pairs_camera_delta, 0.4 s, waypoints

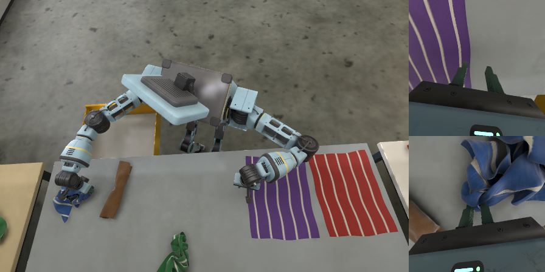R -618 290 1215, 4 44 90, -91 -35 22, 17. L 194 247 1088, 6 44 90, -96 -21 16, 40. Base. Camera 2000, -5 -45 -89

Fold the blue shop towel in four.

R: position x=-5 y=-2 z=+1 rotation rx=+0.1 ry=+0.0 rz=+0.0 grip=-10 | L: position x=+0 y=+0 z=+0 | base forward=+0 left=+0 turn_left=+0.0
